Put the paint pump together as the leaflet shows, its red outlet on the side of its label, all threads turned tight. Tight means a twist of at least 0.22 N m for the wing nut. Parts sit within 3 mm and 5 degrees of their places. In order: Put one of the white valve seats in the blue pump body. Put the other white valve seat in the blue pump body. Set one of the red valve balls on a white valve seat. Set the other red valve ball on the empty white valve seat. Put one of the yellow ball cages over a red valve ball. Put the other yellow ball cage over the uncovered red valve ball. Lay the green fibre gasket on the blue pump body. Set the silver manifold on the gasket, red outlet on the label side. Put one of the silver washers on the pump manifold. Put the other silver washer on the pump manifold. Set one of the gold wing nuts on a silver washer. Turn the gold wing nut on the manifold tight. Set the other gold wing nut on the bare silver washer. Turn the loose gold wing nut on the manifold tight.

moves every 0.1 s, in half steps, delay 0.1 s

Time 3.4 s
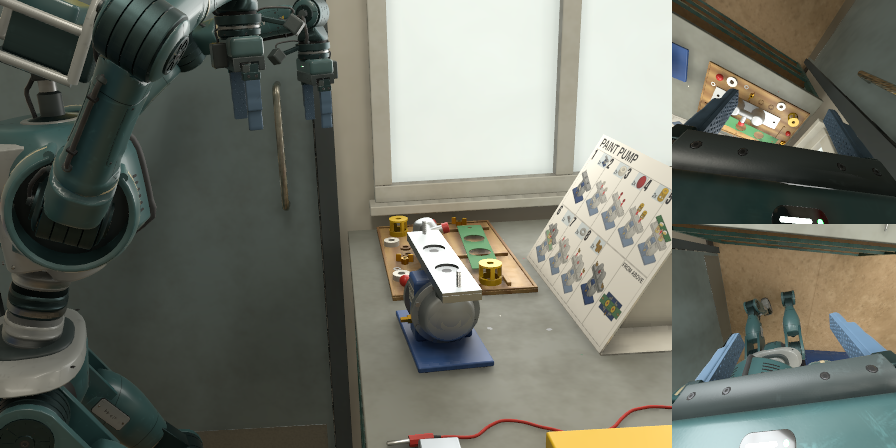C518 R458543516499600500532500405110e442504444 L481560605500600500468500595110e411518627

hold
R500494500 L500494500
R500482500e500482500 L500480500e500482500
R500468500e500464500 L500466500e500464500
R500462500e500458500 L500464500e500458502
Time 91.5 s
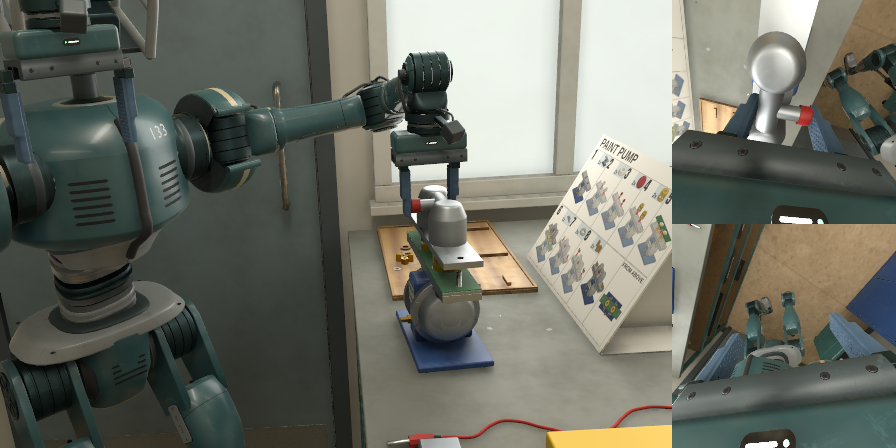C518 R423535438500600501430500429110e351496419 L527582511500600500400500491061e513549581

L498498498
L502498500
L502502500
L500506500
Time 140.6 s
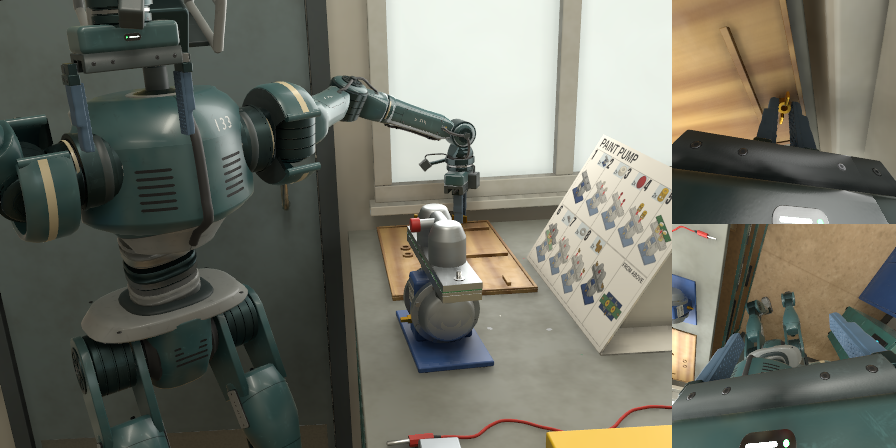C518 R437535446500600501421500439110e364496438 L563631651500600500544500590015e496551630

L485454415500536500500e465466508
L483456395500544500500
L481454391500548500500
L481452389498548500500
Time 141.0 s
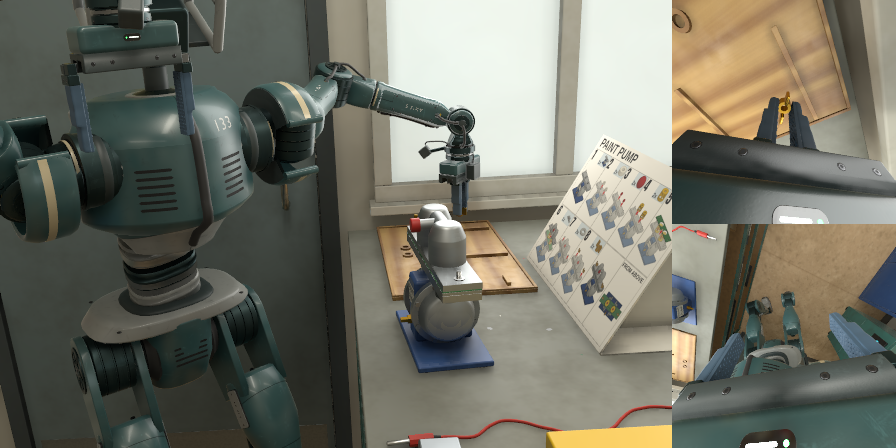C518 R437535446500600501421500439110e364496438 L560622636500600501564499577015e489543631

L481452387498548502500e488480499
L483454389498550502500
L483454389498550500500
L481454389498548500500
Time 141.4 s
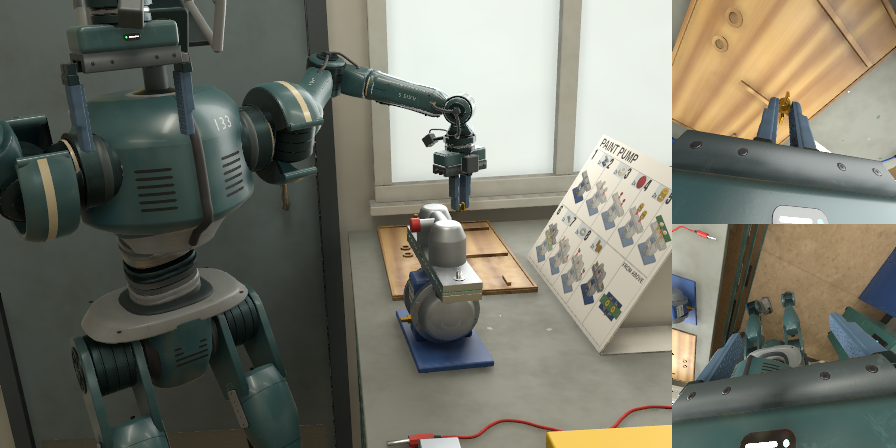C518 R437535446500600501421500439110e364496438 L555611609500600500589500545015e486538631

L481454389500548500500e521496494
L483454389500548500500e531504493
L483454389498548500500e545508487
L483454389498548502500
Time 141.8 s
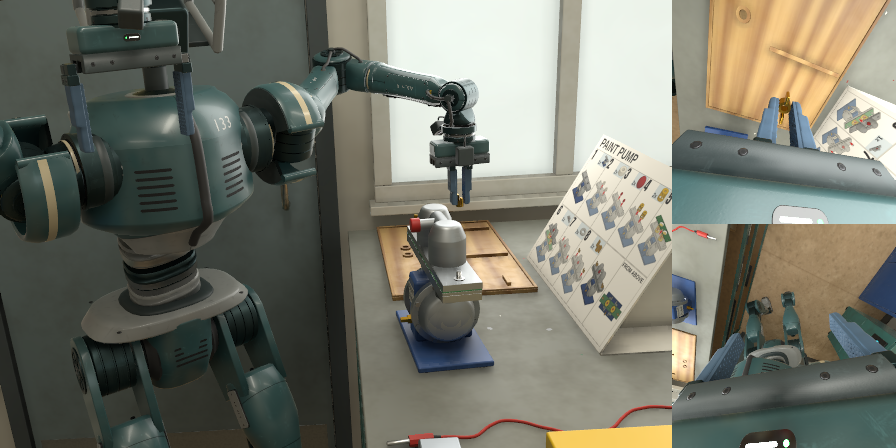C518 R437535446500600501421500439110e364496438 L551600585501600501599499510015e490536630

L483454389500548502500
L481454389500548500500
L481454389498548500500
L483454389498548500500e595534448
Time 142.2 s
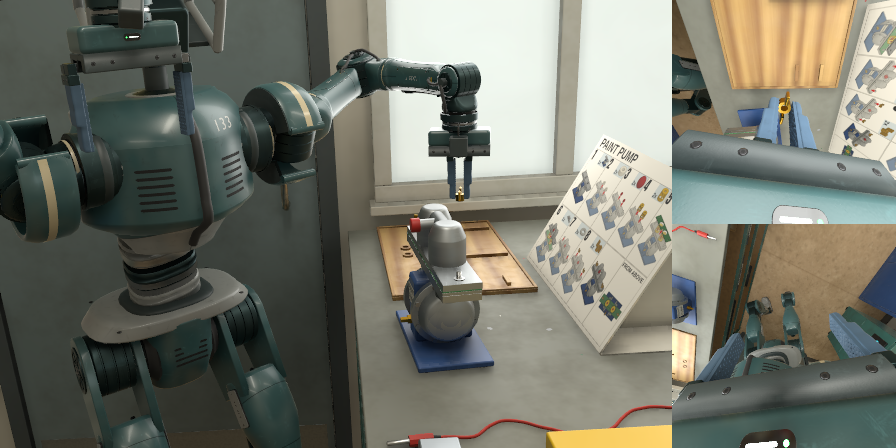C518 R437535446500600501421500439110e364496438 L547590561500600501597500474015e504538625

L483454389500548500500e607546429
L483454389500548500500e610554411
L481458395500544500500
L486468421500534500500
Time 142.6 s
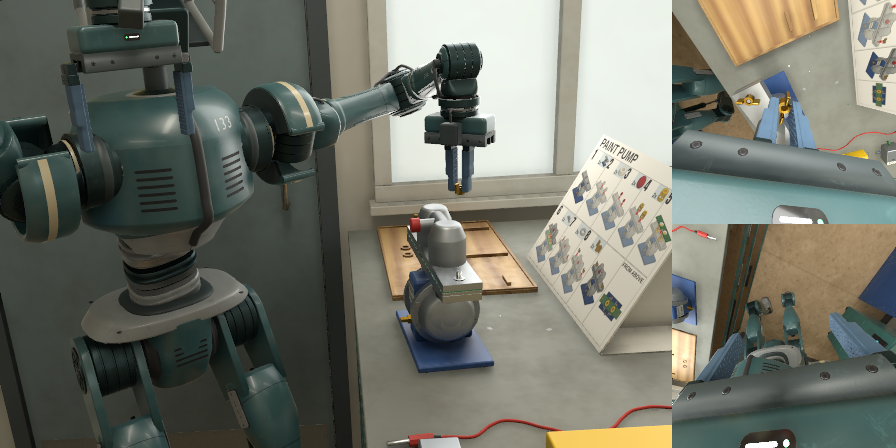C518 R437535446500600501421500439110e364496438 L544580537501600500581500441015e527547610

L491478449498522500500
Re502500500 L494484462498516502500e526506457
Re502500500 L494486464500516500500e518490464
L494486464500516500500e515486466
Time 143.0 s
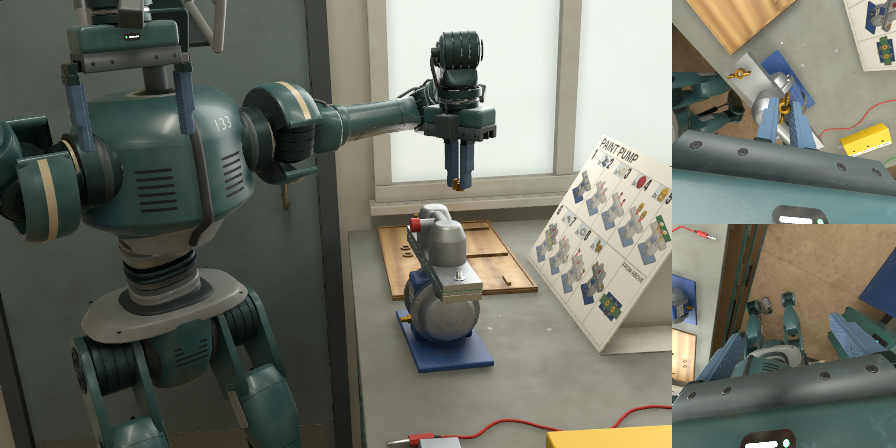C518 R437534446500600501421500439110e364496438 L542575525500600500570500428015e539554594

L494486462500516500500e515486464
L490474439500526500500e524478439
L485460409498538500500e529462407
L483454391500546500500e525454391
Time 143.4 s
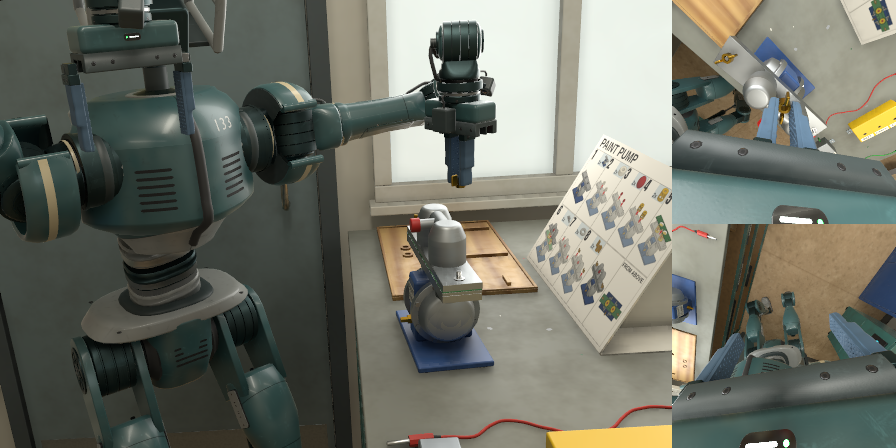C518 R437534447500600501421500439110e364496438 L540570514500600500556500417015e543550584

L481456389500550498500e515454390
L481474393498554498500e502450403
L482498397498554500500e494450420
L488540421498538500500e495472448
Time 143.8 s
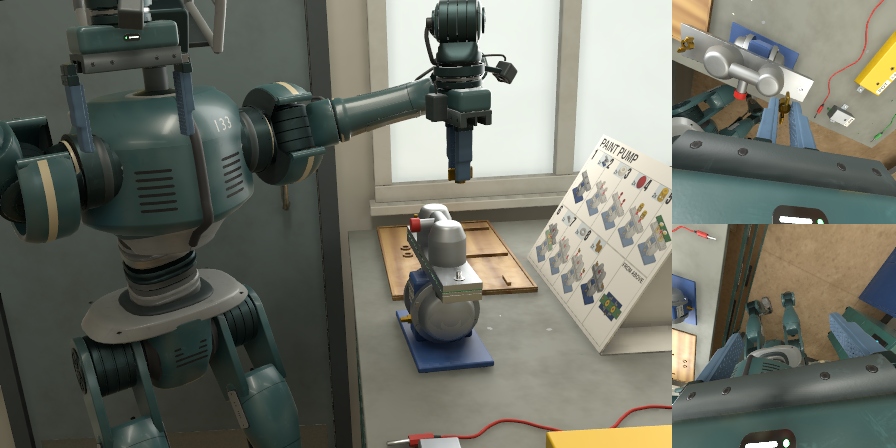C518 R437535446500600501421500439110e364496438 L536563490500600500521500402015e546539561

L493580448e502508476
L498590476e505528493
L499576492
L500552500
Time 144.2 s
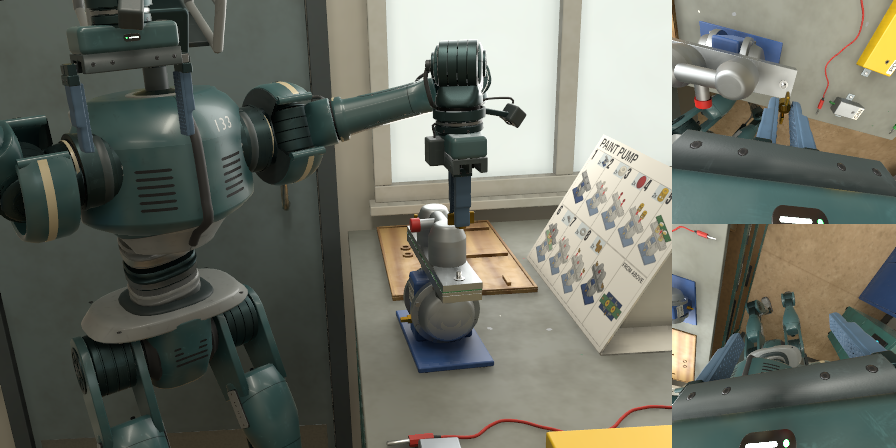C518 R437535446500600501421500439110e364496438 L534576481500600500509500400015e546538553

L500534502
L500518500
hold
hold
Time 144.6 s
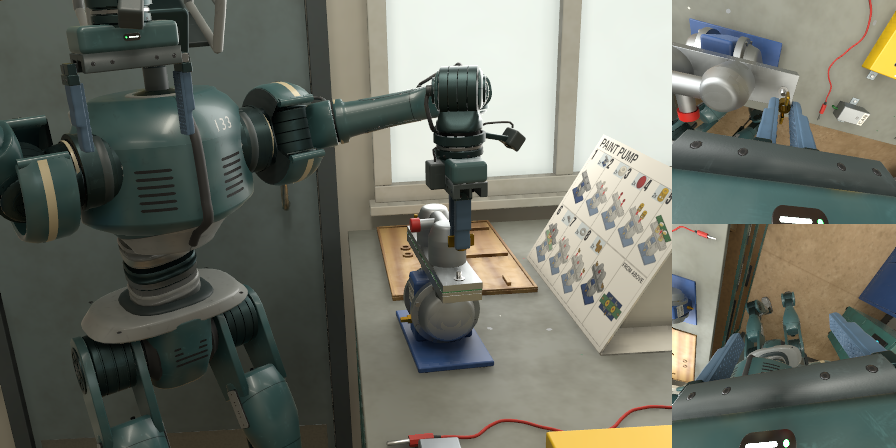C518 R437535446500600501421500439110e364496438 L534585480500600499509499400015e547542554

hold
L498514500
L498530502
L498534502502500500500
L500530500
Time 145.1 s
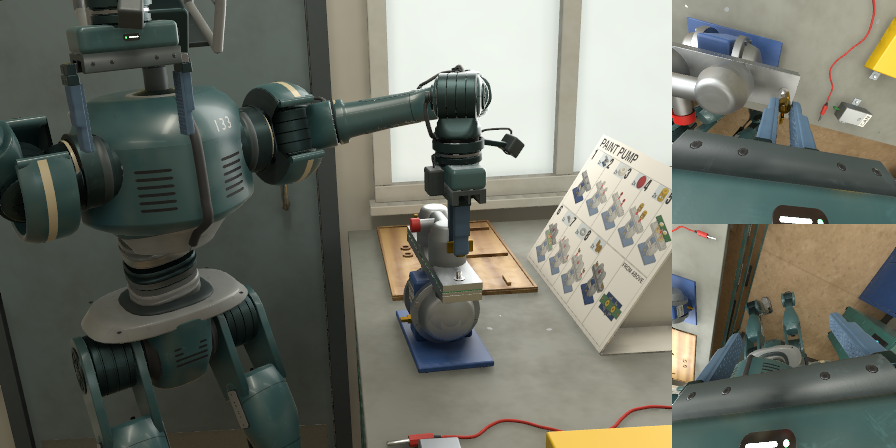C518 R437535446500600501421500439110e364496438 L534588481500600499509499400015e547543554

L498524498
L500520500
hold
L500504500
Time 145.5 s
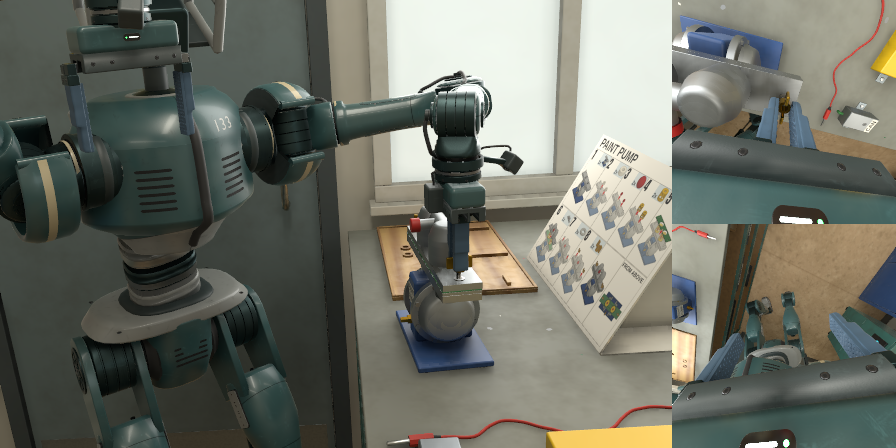C518 R437535446500600501421500439110e364496438 L534593481500600500509500400015e547545554

hold
hold
L500504500
L500510500
hold
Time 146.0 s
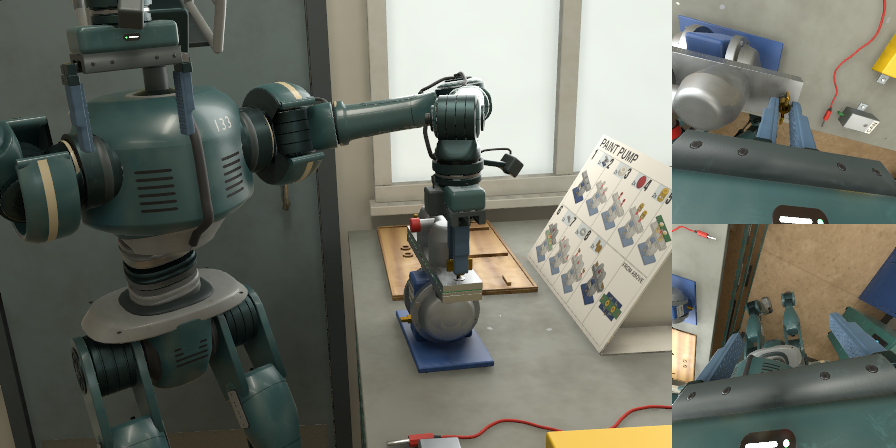C518 R437535446500600501421500439110e364496438 L534594481500600500509500400015e548545554

L502506500500500500527
hold
hold
hold
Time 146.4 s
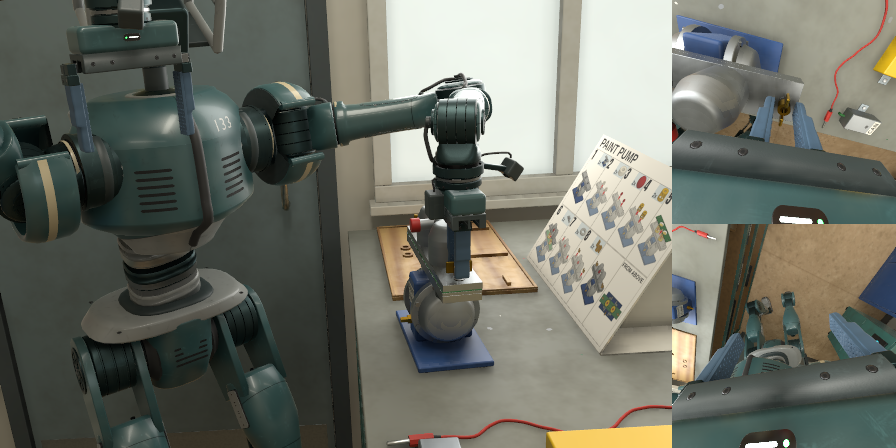C518 R437535446500600501421500439110e364496438 L534595481500600500509500400029e548546554

hold
hold
L500498498
L501490490
L504482481
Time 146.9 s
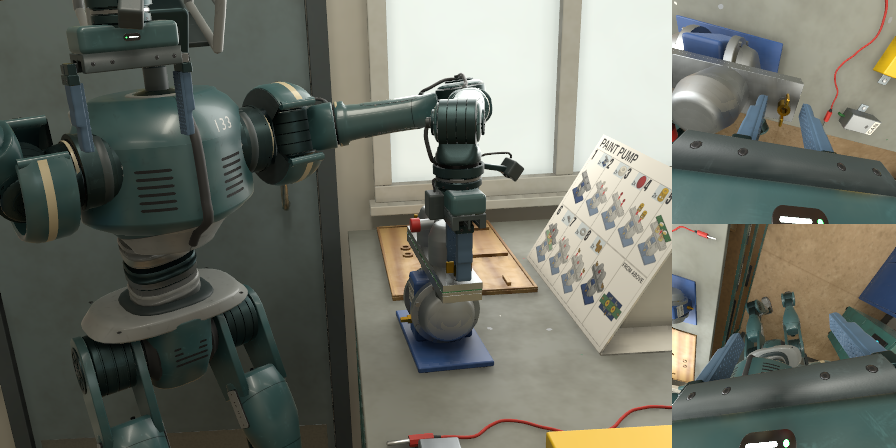C518 R437535446500600501421500439110e364496438 L534595480500600500509500400042e548546554

L519486484
L531494487
L528500481
L517502472
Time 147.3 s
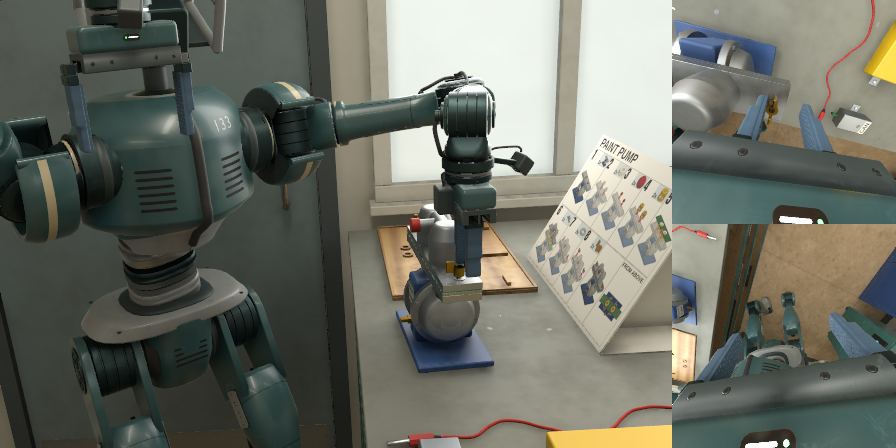C518 R437535446500600501421500439110e364496438 L537593477500600500509500400042e547545551

L499502468
L481500468
L466500477
L459500492e497490488
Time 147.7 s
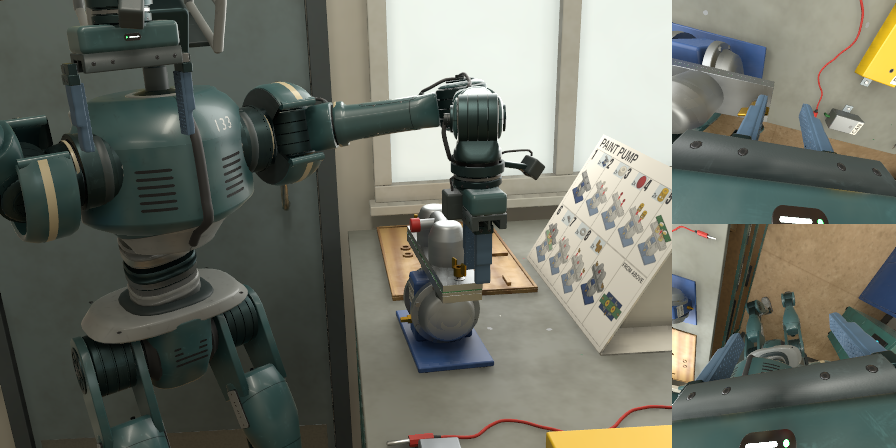C518 R437535446500600501421500439110e364496438 L538593471500600501509501400042e547545545

L456500506
L464500520
L485500530
L503500532
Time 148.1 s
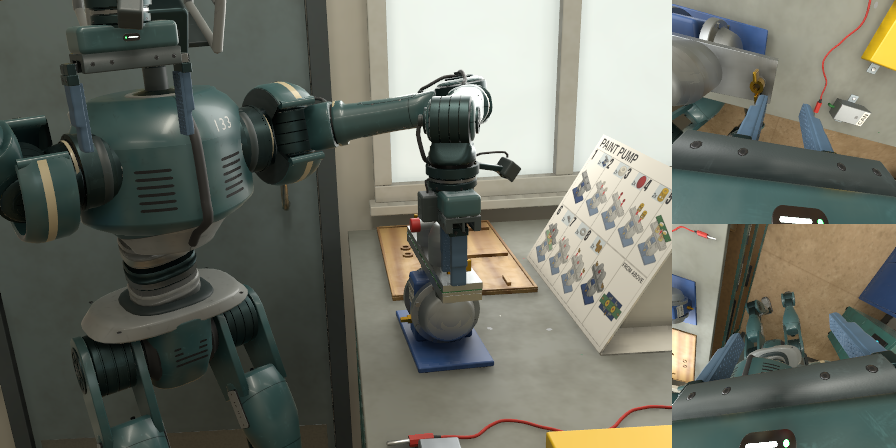C518 R437535446500600501421500439110e364496438 L530593472501600500509500400042e546543545

L519502530
L528502523
L523502514
hold
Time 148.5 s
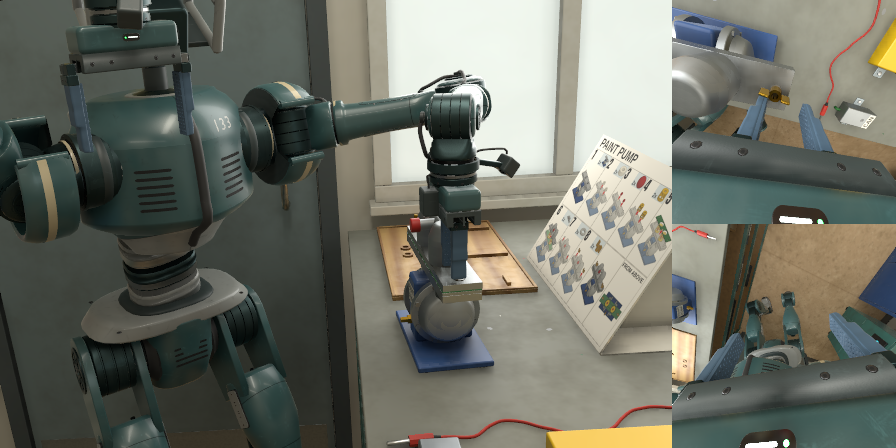C518 R437535446500600501421500439110e364496438 L532593477500600500509500400042e547544551

L506500499
hold
hold
L520500496
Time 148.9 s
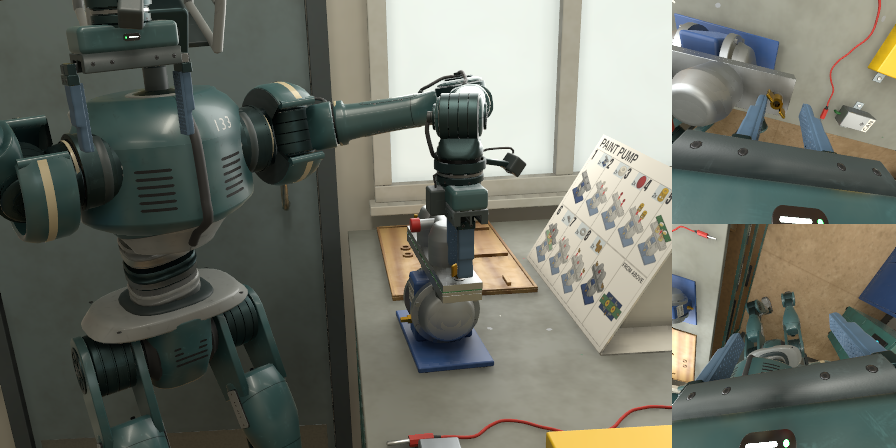C518 R437535446500600501421500439110e364496438 L534593478500600500509500400042e547544552

L533500491
L532500481
L517500472
L499500468
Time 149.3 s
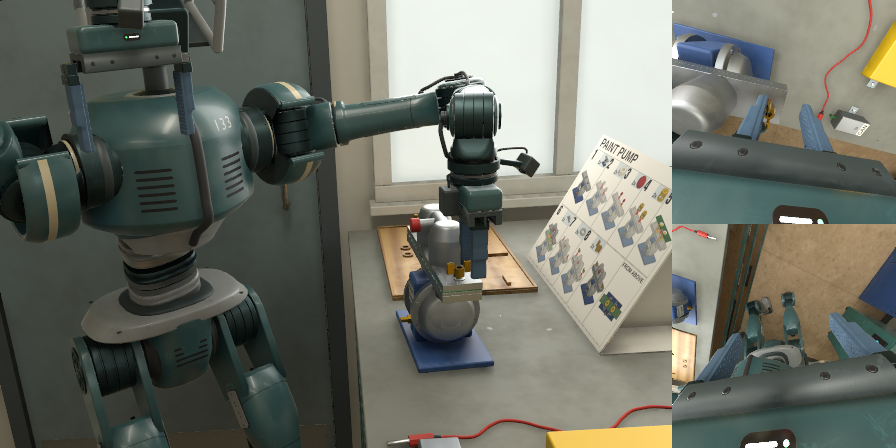C518 R437535446500600501421500439110e364496438 L539593476500600501509501400043e547545550

L481500468
L466500477
L457500490
L456500504
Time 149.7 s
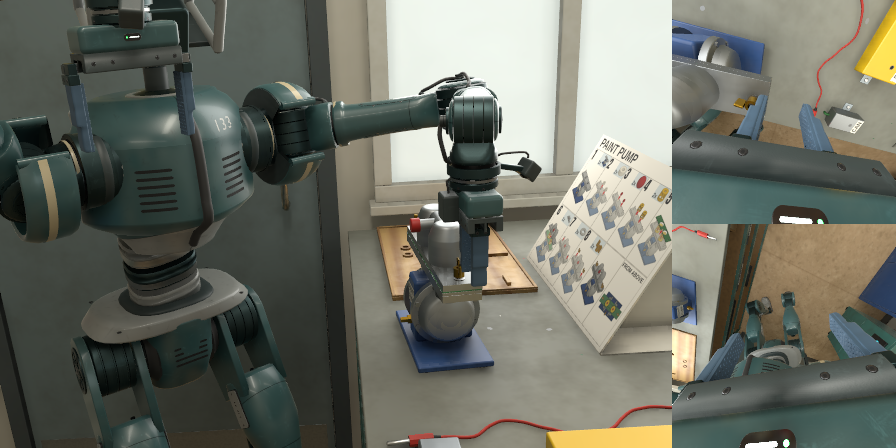C518 R437535446500600501421500439110e364496438 L537593471500600501509501400042e546544545

L464500520
L483500530
L501502534
L519502530
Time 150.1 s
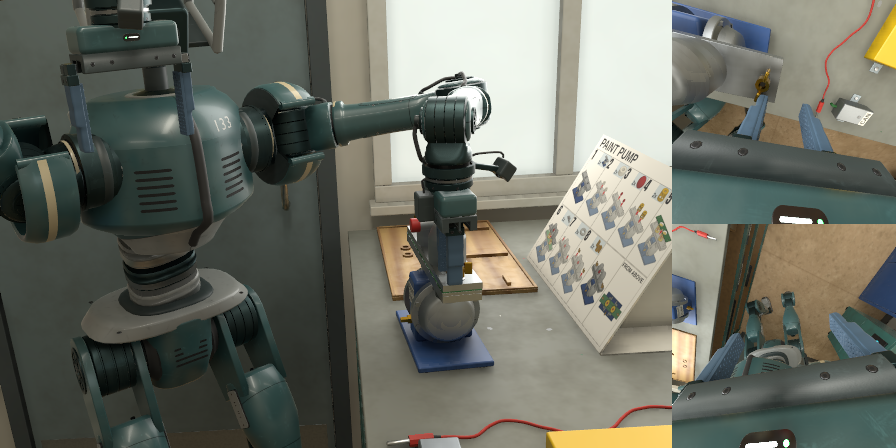C518 R437535446500600501421500439110e364496438 L529593473501600500509500400042e547544546

L532500523
L543500508
L546500495
L534502480
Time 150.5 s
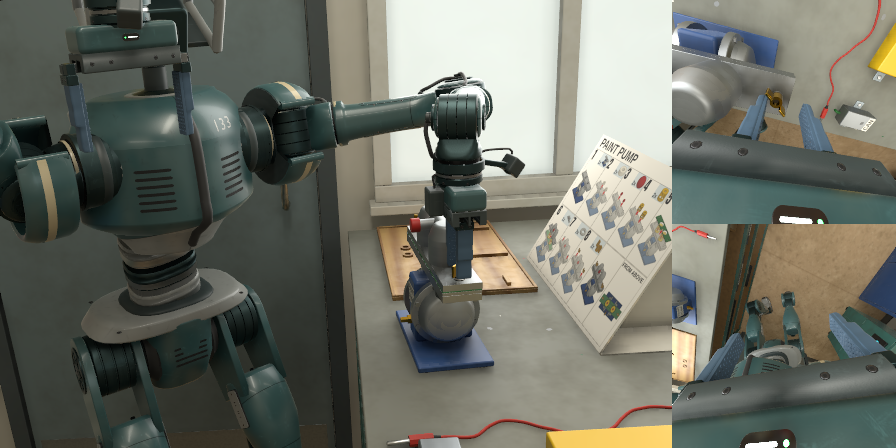C518 R437535446500600501421500439110e364496438 L535593478500600500509500400042e547545552

L517502470
L499500468e495490470
L483500468
L466500477
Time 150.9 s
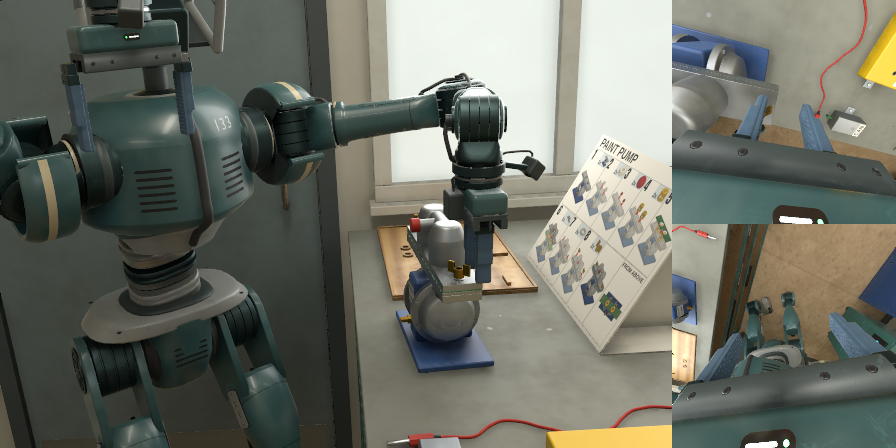C518 R437535447500600501421500439110e364496438 L539594473500600501509501400042e547545547

L455500488
L456500504
L466500518
L485500530
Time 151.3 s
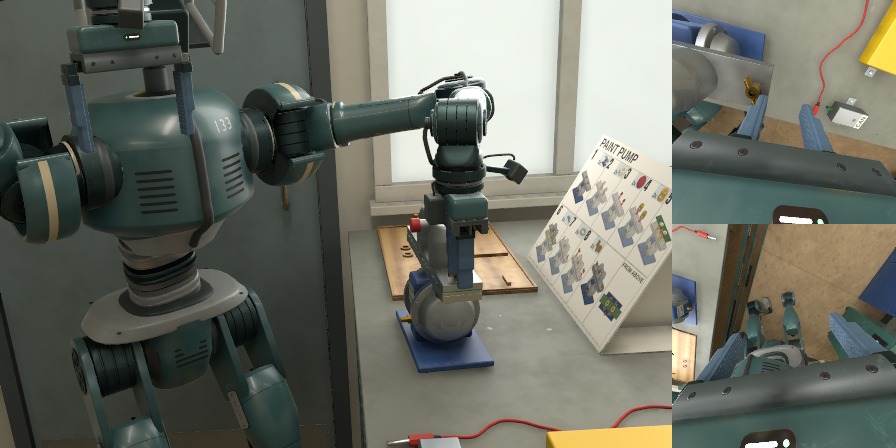C518 R437535446500600501421500439110e364497438 L531594471501600500509500400042e546544544

L501500534
L517500532
L532500523
L543502508
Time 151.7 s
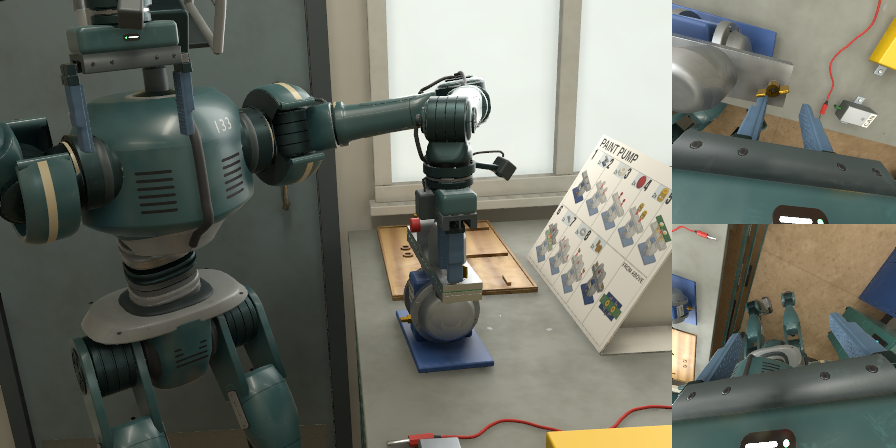C518 R437535446500600501421500439110e364497438 L530594476500600500509500400042e547545550

L546502495
L534502480
L517500470
L499500466
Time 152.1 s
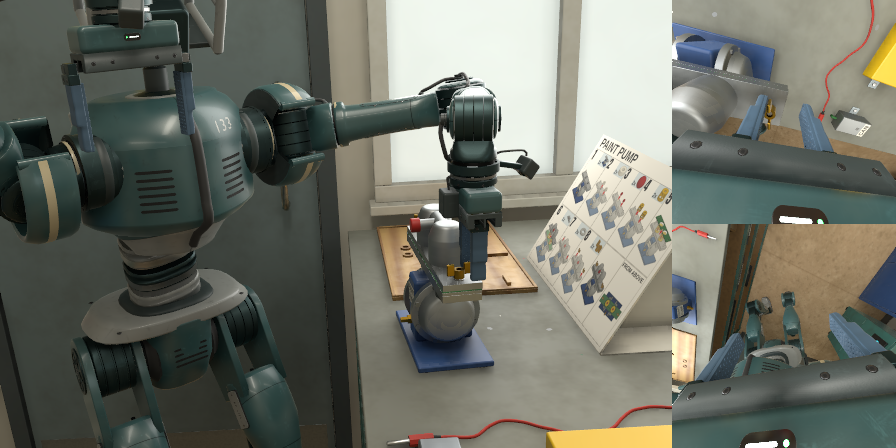C518 R437535447500600501421500439110e364497438 L539594476500600500509500400042e547545550

L483500468
L466500477
L455500488
L456500504
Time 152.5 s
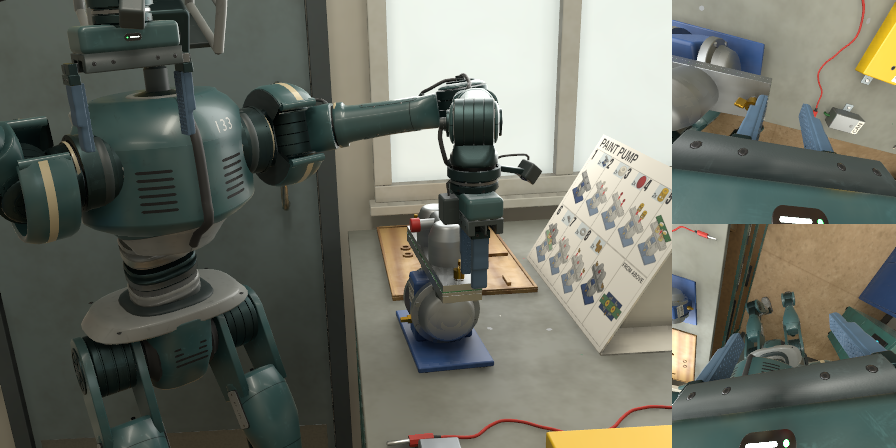C518 R437535446500600501421500439110e364497438 L536594471500600501509501400042e547545545

L466500520
L485500530
L501500532
L519500530
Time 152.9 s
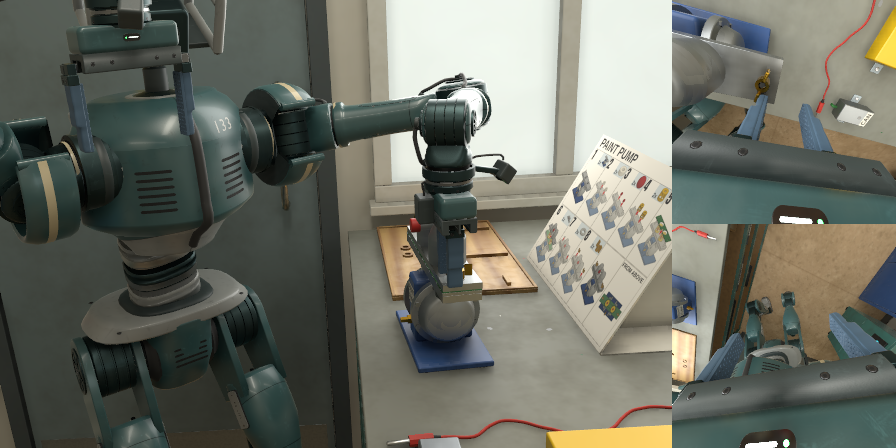C518 R437535446500600501421500439110e364497438 L530594473501600500509500400042e547545546

L530502523500498502500
L526506519500484500500e502500524
L514512519502468500500e502498518
L501512514500462500500e499496512
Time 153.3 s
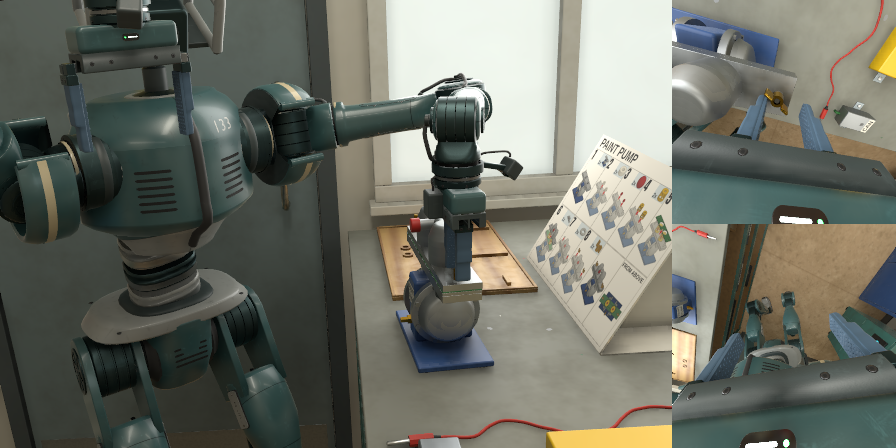C518 R437534446500600501421500439110e364496438 L534595479500600500514500401042e547546553

L499508508500464500500e501502510
L500502502500478500500
L500500500500492500500
hold
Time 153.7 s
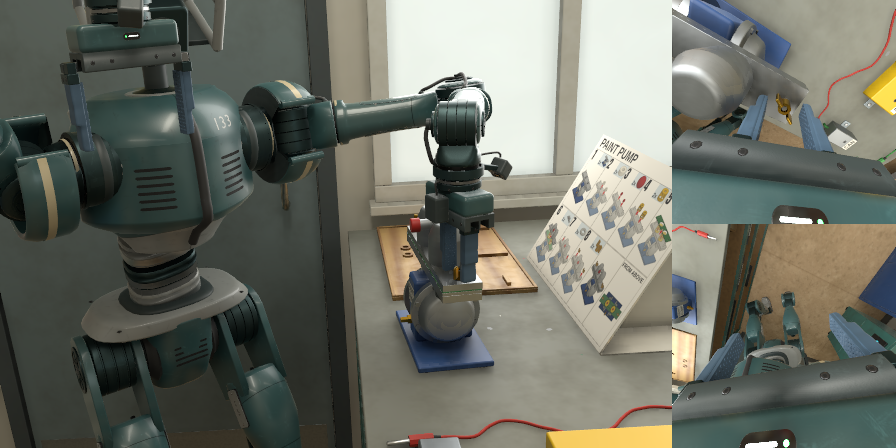C518 R437534446500600501421500439110e364496438 L534596481500600500537500407042e548545555

L500500500500500500467
hold
hold
hold
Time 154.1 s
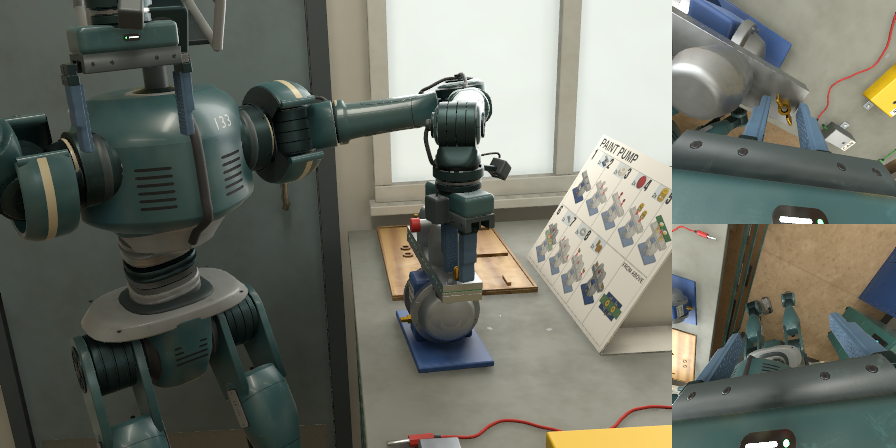C518 R437535446500600501421500439110e364496437 L534596481500600500538500407030e548546555

hold
hold
hold
hold
L500498500500536500500
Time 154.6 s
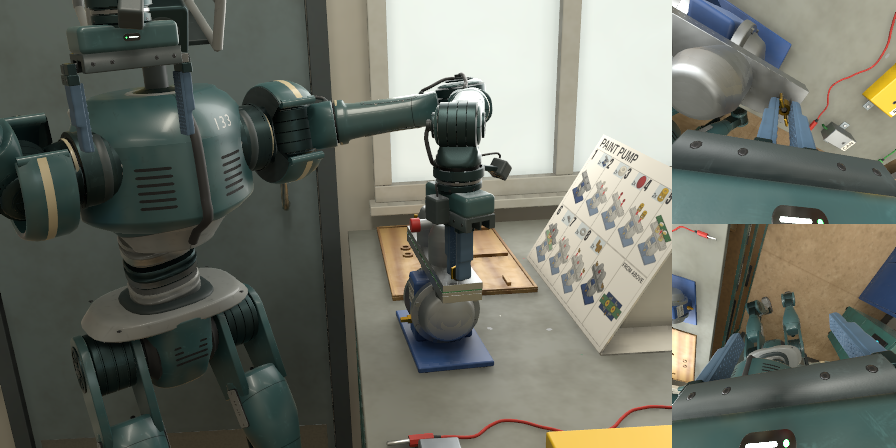C518 R437535446500600501421500439110e364496438 L534596481500600500538500407014e548546555

L500498500500574500500
L500498500500588500500
L500498500500588500500
L500498500500588500500
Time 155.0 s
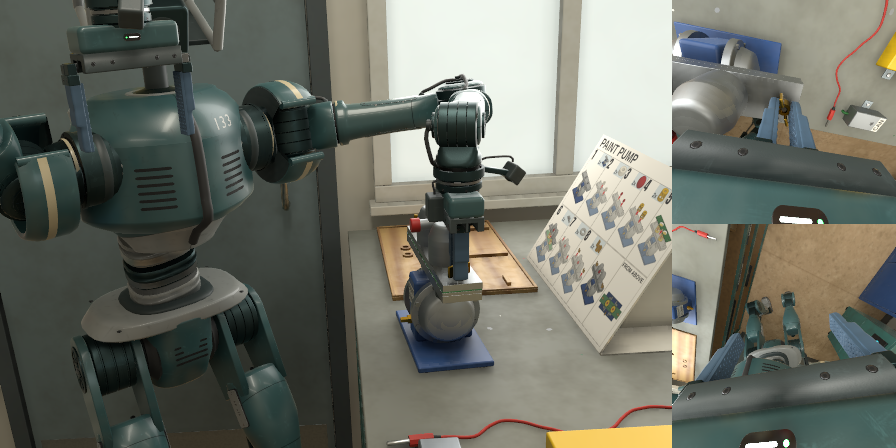C518 R437535446500600501421500439110e364496438 L534596481500600500496500400014e548546554

L500498500500588500500e500498502
L500498500500588500500
L500498500500584500500
L498498500500554500500
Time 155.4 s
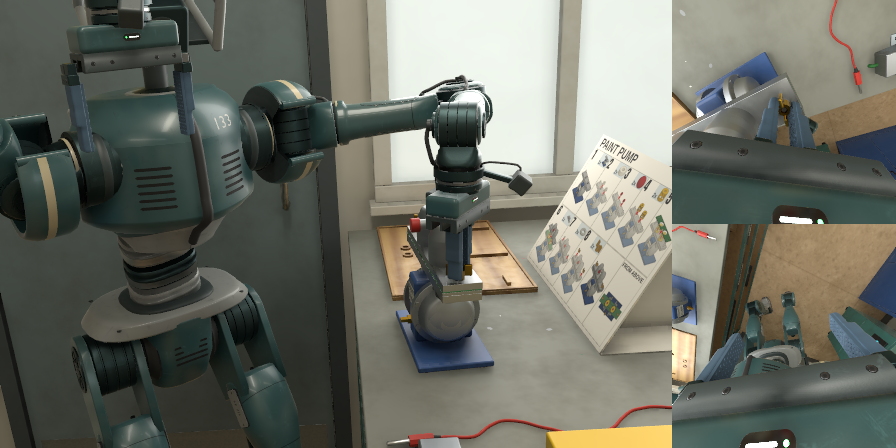C518 R437535446500600501421500439110e364496438 L534596481500600500443500418014e548547554

L498498500500522500500
hold
hold
hold
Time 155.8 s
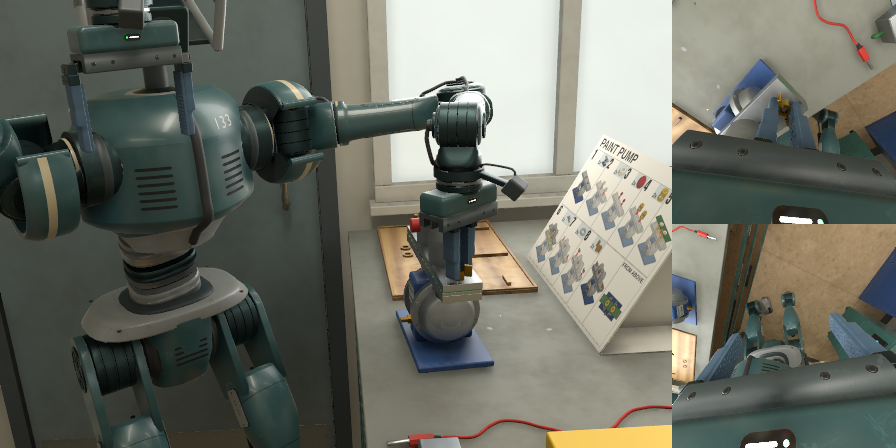C518 R437535446500600501421500439110e364496437 L534596481500600500421500439015e548547554

hold
L498498500500506500515
hold
L500500500
hold
